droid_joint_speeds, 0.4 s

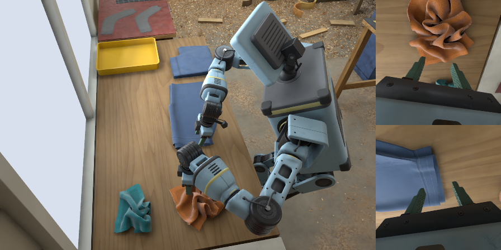R joints 121 -4 -99 91 -102 80 76, 452 112 68, 23 3 -97, -36 93 -5, 63. L joints 124 77 -89 114 -86 95 -136, 434 410 141, 0 0 -100, -12 99 0, 60. Torso joints 380. Base. Camera 307 1010 1198, 14 -64 -75, -98 -22 0

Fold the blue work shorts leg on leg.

[-0.02, -0.06, -0.03, -0.05, -0.06, -0.04, -0.03, 0.42, 0.00, 0.00, 0.00, 0.00, 0.00, 0.00, 0.00, 0.45, 0.000, 0.000, 0.000, 0.000]
